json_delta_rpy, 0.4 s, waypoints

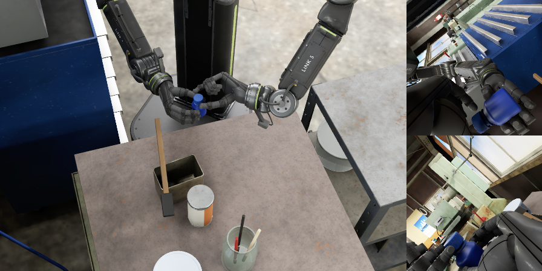R 441 253 307, -17 98 5, 99 17 -1, 29, tips 13 18 104, 17 60 105, 4 60 106, -10 59 103, -23 57 92. L 435 258 338, 71 -70 -11, 70 72 -2, 21, tips 12 -16 104, 12 -63 105, 6 -37 62, -8 -34 56, -18 -32 50. Camera 1146 614 1349, -50 -25 -83, -45 89 1

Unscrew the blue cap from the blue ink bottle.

{"right": {"position": {"x": -0.2, "y": -0.2, "z": 0.2}, "rotation": {"roll": 0.1, "pitch": 0.0, "yaw": 0.0}, "grip": 0.17, "thumb": {"thumb_x": 3.5, "thumb_y": 41.5, "thumb_z": -20.5}, "index": {"index_x": -0.5, "index_y": -22.5, "index_z": -8.0}, "middle": {"middle_x": 0.0, "middle_y": -12.0, "middle_z": -5.0}, "ring": {"ring_x": 0.5, "ring_y": -7.5, "ring_z": -2.5}, "little": {"little_x": 0.1, "little_y": 0.4, "little_z": 0.0}}, "left": {"position": {"x": 1.0, "y": -1.7, "z": -0.8}, "rotation": {"roll": 0.8, "pitch": -1.8, "yaw": -1.0}, "grip": 0.21, "thumb": {"thumb_x": 0.5, "thumb_y": -6.5, "thumb_z": -1.0}, "index": {"index_x": 0.5, "index_y": 6.5, "index_z": -1.0}, "middle": {"middle_x": 0.0, "middle_y": 0.0, "middle_z": 0.1}, "ring": {"ring_x": 0.0, "ring_y": 0.1, "ring_z": 0.0}, "little": {"little_x": 0.2, "little_y": 0.0, "little_z": 0.0}}}
